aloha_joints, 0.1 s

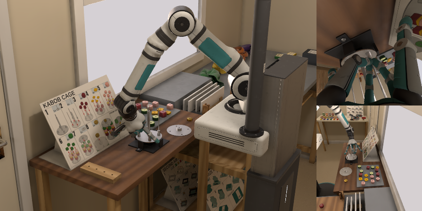R joints -33 39 113 -47 51 145, 500 117 929, 16 -57 -80, 21 -78 60, 1, tips 0 0 141, 98 -32 141, 8 10 147, -7 11 148, -100 -33 140. Torso joints 754. Base. Camera -640 1687 1918, 50 -76 -41, -84 -55 0
[-0.573, 0.683, 1.970, -0.815, 0.892, 2.533, 0.01, 0.000, 0.000, 0.141, 0.098, -0.032, 0.141, 0.008, 0.010, 0.147, -0.007, 0.011, 0.148, -0.100, -0.033, 0.140, 0.754, 0.000, 0.000, 0.000]

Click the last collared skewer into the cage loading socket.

[-0.563, 0.683, 1.978, -0.815, 0.881, 2.529, 0.00, 0.000, -0.002, 0.142, 0.101, -0.033, 0.139, 0.006, 0.007, 0.145, -0.004, 0.007, 0.146, -0.102, -0.033, 0.139, 0.753, 0.000, 0.000, 0.000]
